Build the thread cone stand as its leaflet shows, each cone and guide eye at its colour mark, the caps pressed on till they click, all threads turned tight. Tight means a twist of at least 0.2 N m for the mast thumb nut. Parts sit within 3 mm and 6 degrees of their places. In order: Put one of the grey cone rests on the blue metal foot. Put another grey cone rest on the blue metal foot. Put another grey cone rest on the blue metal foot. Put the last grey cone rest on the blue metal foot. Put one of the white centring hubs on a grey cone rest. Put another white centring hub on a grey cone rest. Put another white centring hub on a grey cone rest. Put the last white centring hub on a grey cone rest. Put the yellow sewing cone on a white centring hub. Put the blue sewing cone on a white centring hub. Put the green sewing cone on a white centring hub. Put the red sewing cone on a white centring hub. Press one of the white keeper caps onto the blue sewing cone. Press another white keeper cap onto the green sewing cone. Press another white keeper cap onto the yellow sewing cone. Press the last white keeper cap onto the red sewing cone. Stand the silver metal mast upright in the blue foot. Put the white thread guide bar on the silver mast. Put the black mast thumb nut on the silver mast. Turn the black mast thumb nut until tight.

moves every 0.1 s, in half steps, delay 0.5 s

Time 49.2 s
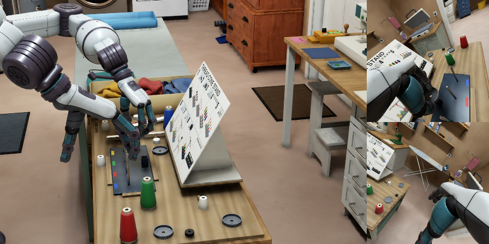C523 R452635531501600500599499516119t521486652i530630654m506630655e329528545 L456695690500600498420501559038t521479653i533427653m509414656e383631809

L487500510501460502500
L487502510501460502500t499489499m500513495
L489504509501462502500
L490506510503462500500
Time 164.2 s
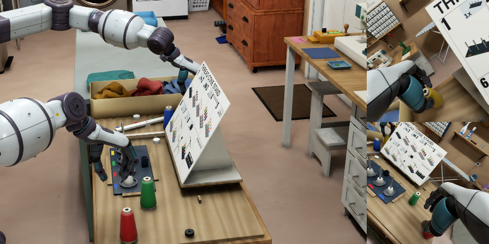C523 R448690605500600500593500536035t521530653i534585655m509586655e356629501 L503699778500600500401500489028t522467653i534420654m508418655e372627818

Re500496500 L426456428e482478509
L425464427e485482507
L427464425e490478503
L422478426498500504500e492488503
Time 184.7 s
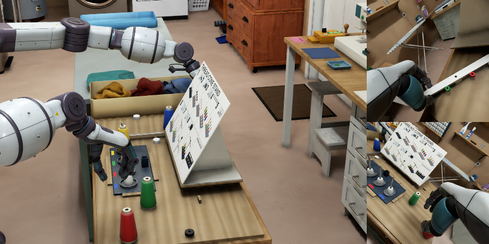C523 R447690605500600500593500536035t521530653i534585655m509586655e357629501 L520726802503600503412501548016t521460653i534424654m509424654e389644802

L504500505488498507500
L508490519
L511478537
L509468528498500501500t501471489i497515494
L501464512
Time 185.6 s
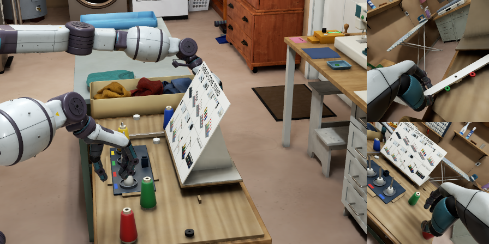C523 R448690605500600500593500536035t521530653i534585655m509586655e357629501 L521723807499600496411501546016t521460652i534424654m509424654e395646795

L482446499500506500500
L472446497
L460446491
L446448483498496501500
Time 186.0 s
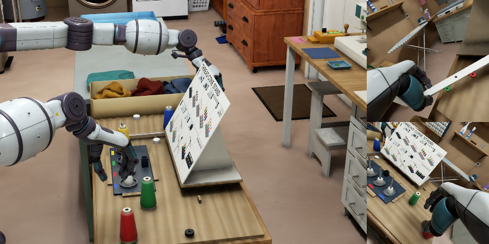C523 R447690605500600500593500536035t521530653i534585655m509586655e356629501 L520714807498600496412501548016t520460652i533424654m509424654e394642797

L429446474498490501500e413452573
L417444466498484501500e400444573
L410442456498476501500e395446567
L412446449498470501500e402446554
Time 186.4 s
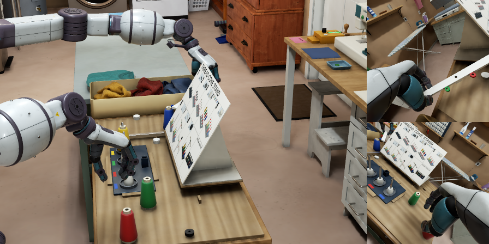C523 R448690605500600500593500536035t521530653i534585655m509586655e356629501 L515703807499600497414500551016t520460652i533424654m509424654e388635805

L421456450497466502500
L429464449497464502500
L433484440497464502500
L435496429498466501500
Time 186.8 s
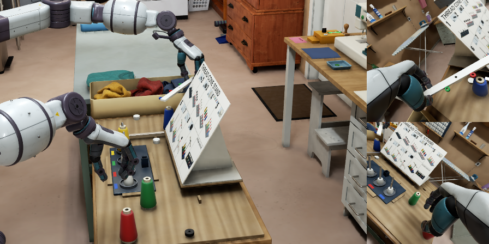C523 R448690605500600500593500536035t521530653i534585655m509586655e356629501 L500692801499600497409500542016t520460652i533424654m509424654e370625820

L433508418498468501500e473484511
L435514411498470501500
L441520409501472502500
L453526407501476502500
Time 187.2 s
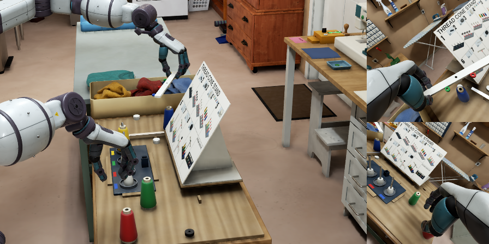C523 R447690605500600500593500536035t521530653i534585655m509586655e356628501 L483683790499600497402500518016t520460652i533424654m509424654e352615829

L472536403498482501500t503471490
L488546400498486501500e566500471
L496550397498488501500
L496552397500488500500
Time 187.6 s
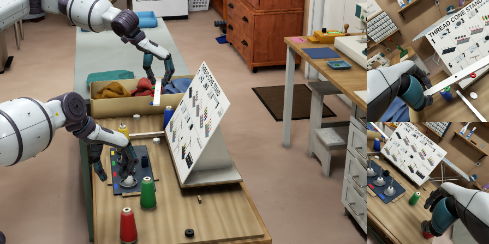C523 R447690605500600500593500536035t521530653i534585655m509586655e356629501 L469685773500600497400500495016t520460652i533424654m509424654e345613832

L492558399501486502500e584520458
L492556402500486500500e588520447
L490558406500484500500e585528444
L489558407500484500500e583530440
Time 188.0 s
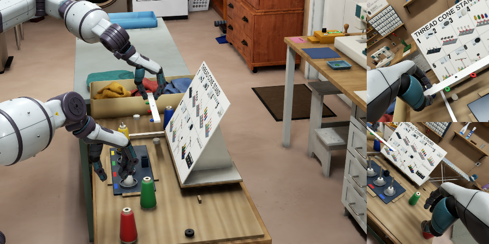C523 R447690605500600500593500536035t521530653i534585655m509586655e357628501 L464693753501600497402500481016t520460653i533424654m509424654e353614828

L488560416500486500500e574536442
L492550428500488500500e564532445
L494546454500492500500e542526462
L496546475500496500500e524528476
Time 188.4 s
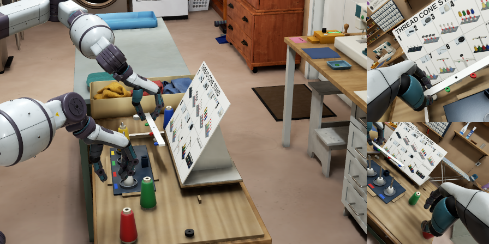C523 R448690605500600500593500536035t521530653i534585655m509586655e357629501 L462705732501600497404500471016t520460653i533425654m509424654e370617819

L498542491499498498500e510526490
L499536498e505520494
L498520501e502512496
hold
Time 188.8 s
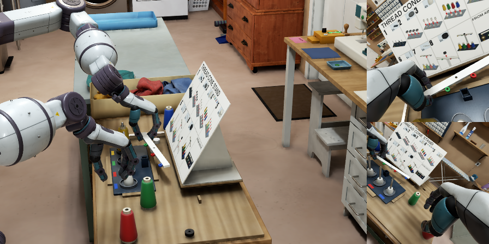C523 R448690605500600500593500536035t521530653i534585655m509586655e357629501 L460716715501600498408500462016t520460653i533425654m509424654e386624807

hold
hold
hold
hold
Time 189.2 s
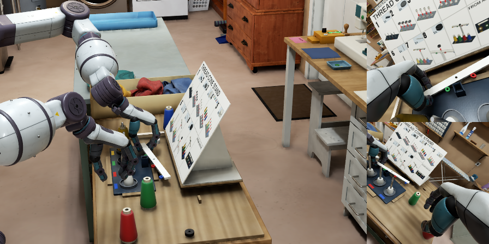C523 R448690605500600500593500536035t521530653i534585655m509586655e357629501 L460725713501600498408500460016t520460653i533425654m509424654e390629803

L504506499500492503500
L507510499501482504500t504470488i499514495m499515493
L509508498500474503500
L510502497497468500500
L509500495497466500500e523510472
